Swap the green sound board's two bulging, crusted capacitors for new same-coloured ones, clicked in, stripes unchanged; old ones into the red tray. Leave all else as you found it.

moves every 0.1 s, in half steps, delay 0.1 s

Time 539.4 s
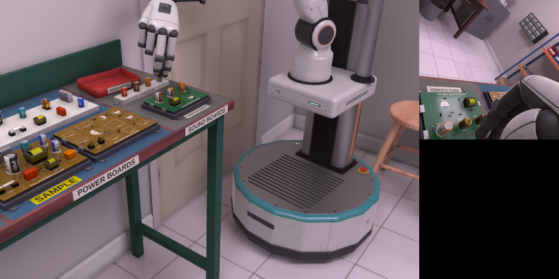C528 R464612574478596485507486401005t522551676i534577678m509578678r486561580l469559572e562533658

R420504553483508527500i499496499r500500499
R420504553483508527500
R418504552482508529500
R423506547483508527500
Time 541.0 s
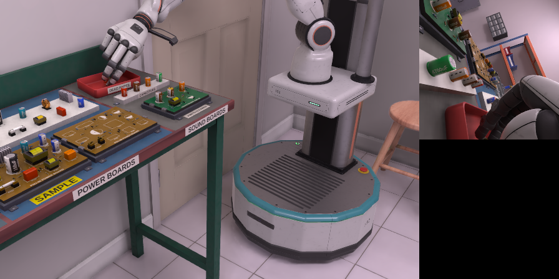C528 R426626591443576469506466406009t522549676i534578678m509580678r486561580l469559572e547541664

Rt500494500i500507500m500508500r500499502l500499502
Rt500494500i499510500m500508500r500498506
Rt500494500i499508500r500498505l501497507
Rt500495501r500498509l501498505
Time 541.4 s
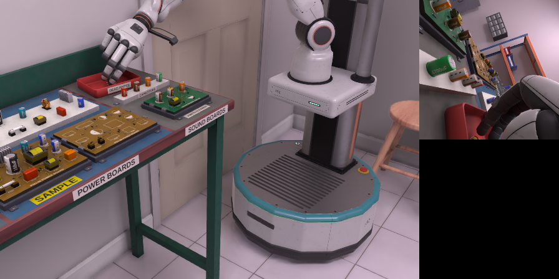C528 R426626591443576469506466406022t521544676i534587678m509587678r486559584l469558574e547541664

Rt500495501
Rr500499507l501498504
Rr500500503
Rr500500502l501499503
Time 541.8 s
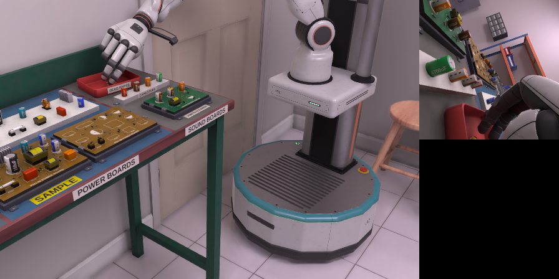C528 R426625591443576469506466406025t521542676i533589678m509588678r486557593l470554582e547541664

Rt501496501l500501502
R502498501
R504492502l500501502
R505480503
R511460506
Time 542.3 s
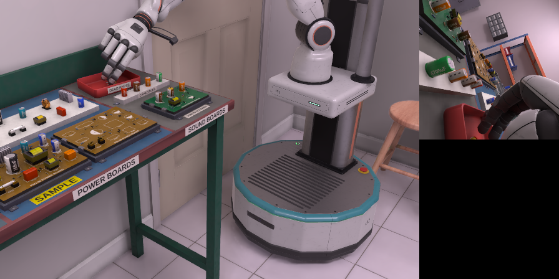C528 R426625591443576469506466406028t521539677i533589678m509588678r486557593l470555584e548540664

R515444501502500496500t500503500
R519448485507500486500t500505500
R522464467513500475500t500505500
R524480451518500466500
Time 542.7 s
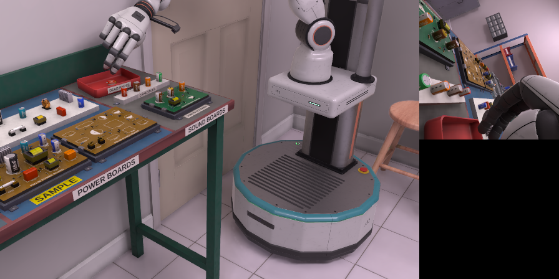C528 R429616590446579471505468405026t522541677i533589678m509588678r486557593l470555585e552538664

R522488446518500462500
R521494443518500462500
R522496441521500461500
R522496446519500465500
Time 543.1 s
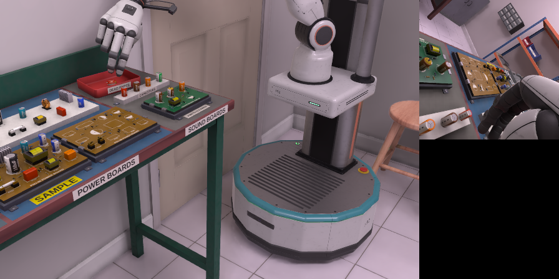C528 R434614579470594482498481402024t522544677i533589678m509588678r486557593l470555585e546543657

R517498455516500470500
R513498462512500473500
R511504472509502480500
R508508484507502488500
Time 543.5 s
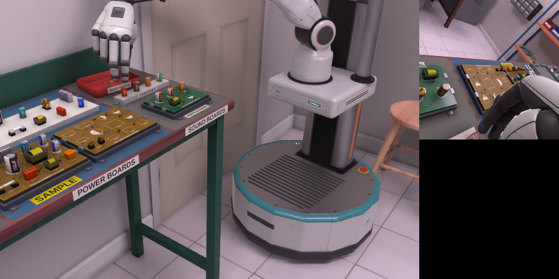C528 R440615569496600496494495400023t522544677i533589678m509588678r486557593l470556585e533561646

R506504492
hold
hold
hold
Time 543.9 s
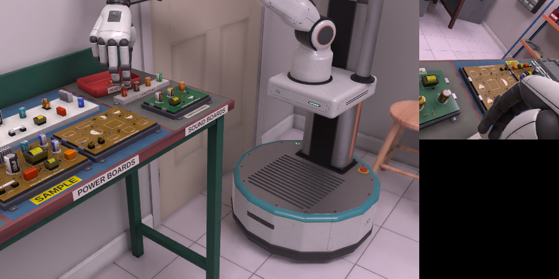C528 R441616567500600498494498400023t522544677i533589678m509588678r486557593l470556585e531563645

R499504497
R498510495
R499516493
R498516495
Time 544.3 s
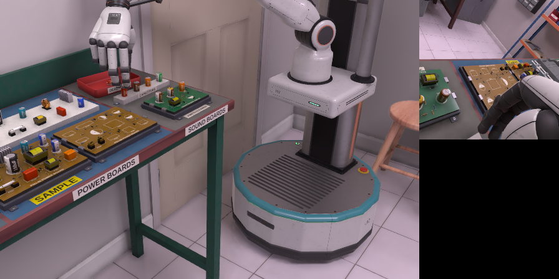C528 R440618566500600498494498400023t522544677i533589678m509588678r486557593l470556585e531564644

R499518497
R502518501
R502516501
R502510501t499505500i500496500m500496500
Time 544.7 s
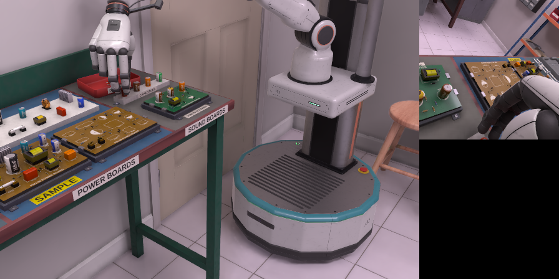C528 R440622565500600498494498400023t522544677i533589678m509588678r486557593l470556585e531565644

R502506501t499507500i500494500m500494500
Rt500507499i500494499m500494499
Rt500507499i500493499m500494499
Rt500506500i500494500m500495500
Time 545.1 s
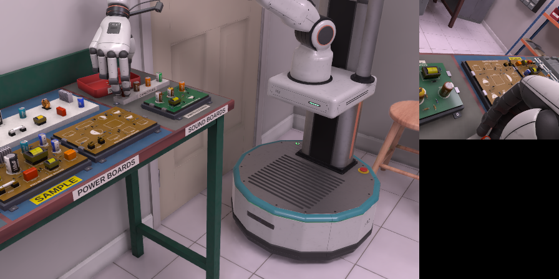C528 R440624565500600498494498400011t521551677i533583678m509582678r486557593l470556585e531564644

Rt500499500i500498500m500495500
Rt501505498m500499499l500500499
Rt501511496i499497498m500497497r500500496l501500496
R502498501t501514495i499496498m500497497
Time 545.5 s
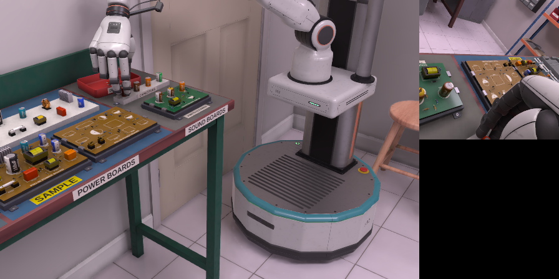C528 R440623565500600498494498400007t522552677i534581678m509580678r486557593l470556584e531564644

R502488501t501509497i499496498r500500496l501501496
R502478501t501509497i499495498m500495498r500500496l501501496
R502462501i499494498r500500496
R504452500t501510497r500501496l500501497
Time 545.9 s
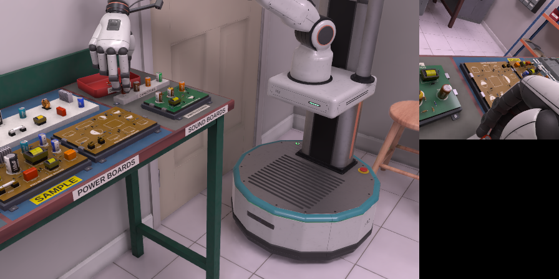C528 R440619565500600498494498400006t522554676i534581678m509580677r486557587l470557578e531565644

R516458499500512500500r500501496l500501497
R530474500500526500500m499494498r499501496l500501497
R538480500500534500500t501512496i499494498r499501496l500501497
R546488499500540500500t501514496i498493498m499493497
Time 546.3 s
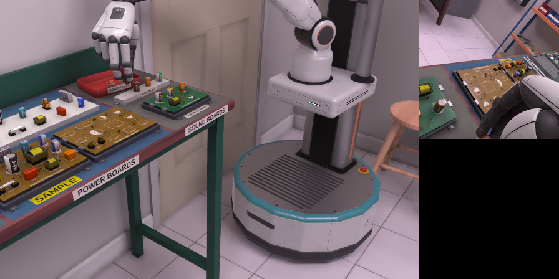C528 R445613565500600498478498403005t522554676i534581678m509580677r486558582l470558574e540553646

R551496498499544502500r500502498l500501498
R556496498499546502500t501513496
R556496498502550501500i498492497r500502499l500501499
R554496497502550501500
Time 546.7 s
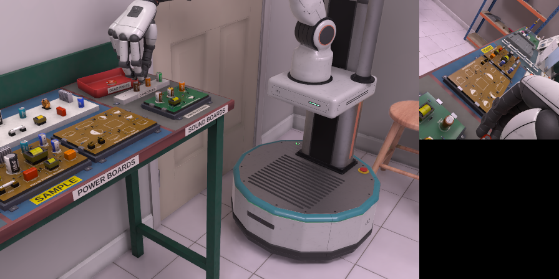C528 R456612564500600497445498417004t522555676i534581678m508579677r486560580l469559572e558538650

R552498496501546503500
R551498498501544503500
R548498498502542501500
R547498498503542499500
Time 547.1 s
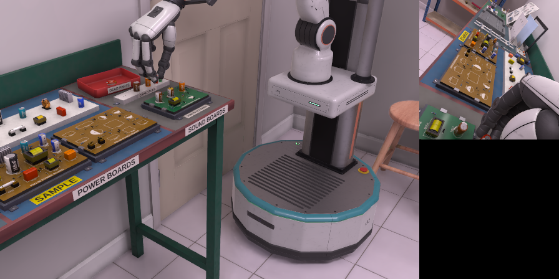C528 R466612563498600497420497440004t522554676i533581678m508579677r486560580l469560572e570531653

R549498497503542499500
R549498497503544499500
R556498498503550499500
R558498497504556500500
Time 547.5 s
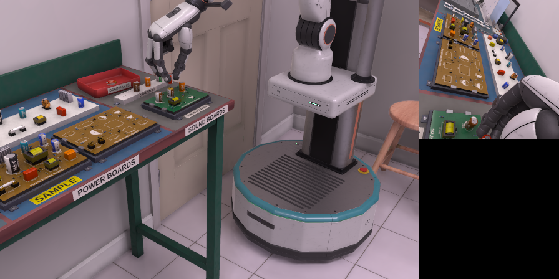C528 R475612562498600498406498466004t522554676i533581678m508579677r486560580l469560572e576530654

R557496499504554502500
R548500498502546501500
R532510499503532499500
R513516500504514497500
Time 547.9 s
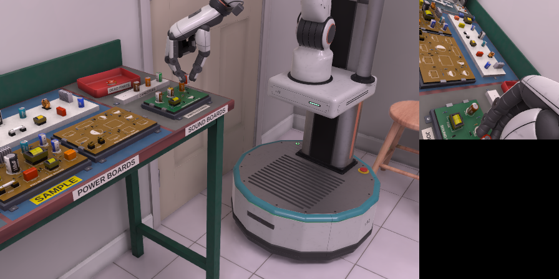C528 R486612562497600498400497502004t522554676i533581678m508579677r486560580l469560572e580529651

R504512502
R501504503503502499500t500512496i499491497m500495498r499501499
hold
hold
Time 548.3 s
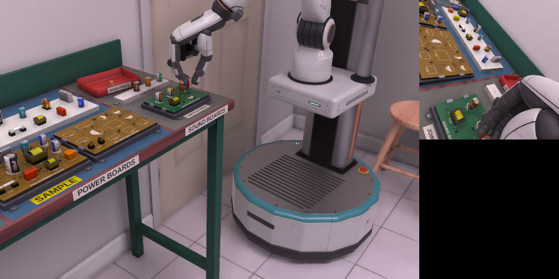C528 R487615561497600500400497506004t521555676i534581678m508579677r486561579l469560572e580530649

R502506501499498502500
R505516498500496504500
R505522498
R505520498500498504500
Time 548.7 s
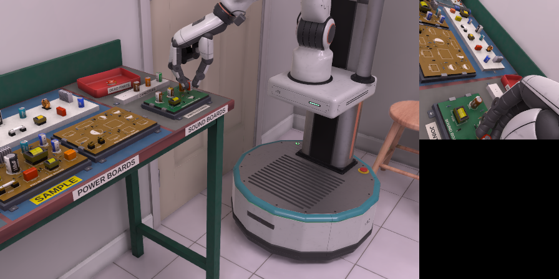C528 R488618561495600500400495504004t521555676i534580678m508579677r485561579l469560572e580530648

R503516499
R502510501
R501508503
R501508503
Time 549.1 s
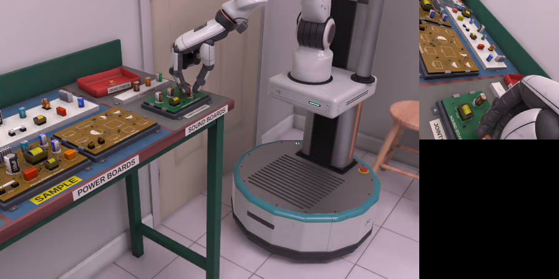C528 R488621561494600500400494504003t520555676i535580678m508578677r485561579l469560572e580530648

R501510503
R501514503
R501516503
R501518503t503512497i497491497
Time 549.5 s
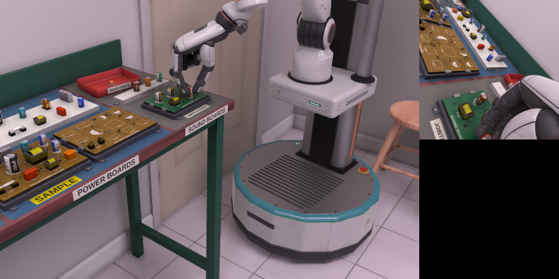C528 R488622560493600500400493504003t520555676i535580678m508578677r485561579l469560572e580530648

hold
hold
hold
R499500502500500496500
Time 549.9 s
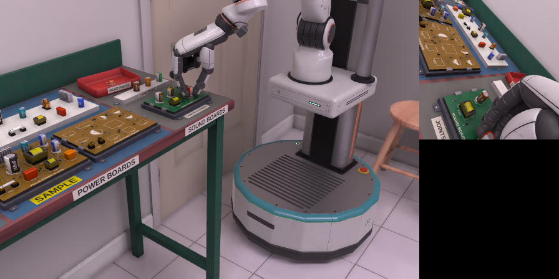C528 R488623561494600500400494504003t521555676i534581678m508577676r485561579l469560572e580531647

R496496503500500491500t501509497i498492497m500498499
R496496503499500493500t500503499i499497499m500499500
Rt499500500i500501500m500501500
R499498502t500499500m500502500
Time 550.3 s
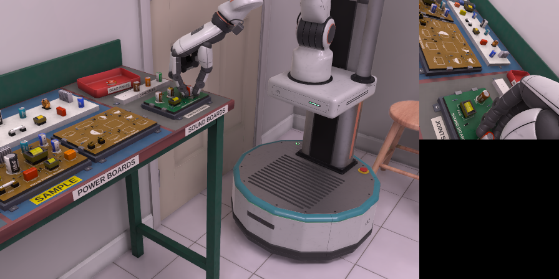C528 R488623561498600500400498504004t522554677i534582678m508577676r485561579l469560572e579531647

Rt500498500i500502500m500503500
Ri500502499m500503500
Rt500498499m500503500
Ri500502500
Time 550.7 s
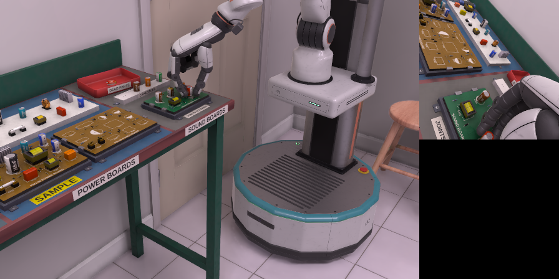C528 R488623561498600500400498504010t521552677i534585678m508581676r485561579l469560572e579531647

Rt500498500i500501500r500499501l500499501
Ri500499501m500501501r500499502l500499502
R499498502m501501501r501497509l501497507
Rt500499500m501502501r501499507l500498505
